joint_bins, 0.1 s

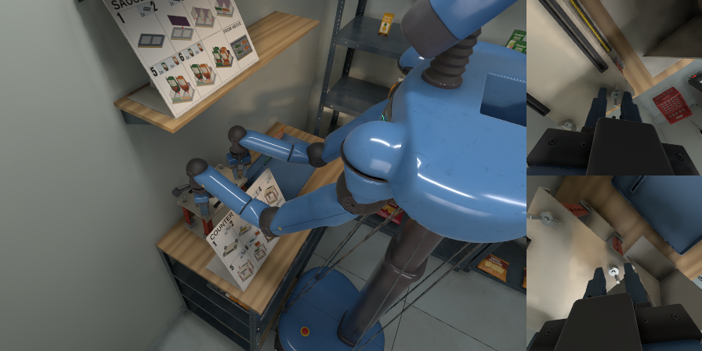R joints -20 34 69 0 -103 59, 597 -31 1032, 0 0 -100, -63 -78 0, 31. L joints -2 29 77 0 -107 -137, 605 198 1037, 0 0 -100, -65 76 0, 24. Torso joints 839. Base. Camera 52 692 1984, 35 -59 -73, -85 -53 2

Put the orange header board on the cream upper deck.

128 128 130 128 125 126 83 130 129 131 128 124 129 60 128 128 128 128
